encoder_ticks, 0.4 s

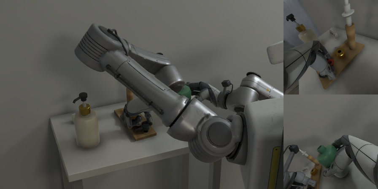R joints 53 10 -49 106 -163 50 -66, 512 295 79, -5 96 -26, 100 5 0, 86, tips 10 1 134, 24 105 136, 6 101 135, -11 102 131. L joints -51 133 38 122 -102 82 -27, 432 449 15, 18 2 -98, 9 -100 -1, 16, tips 16 -27 122, 17 -74 124, 7 -47 80, -11 -44 71. Torso joints 581. Camera -927 378 952, 86 3 -51, 2 -100 -3
2652,2162,1496,3251,199,2612,1298,86,10,1,134,24,105,136,6,101,135,-11,102,131,1467,3562,2482,3434,887,2979,1742,16,16,-27,122,17,-74,124,7,-47,80,-11,-44,71,581

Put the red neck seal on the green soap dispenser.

2651,2161,1495,3251,196,2614,1299,72,12,9,134,25,98,136,6,93,135,-11,93,131,1466,3563,2481,3433,887,2977,1743,7,17,-34,122,18,-67,124,7,-47,80,-11,-44,72,581
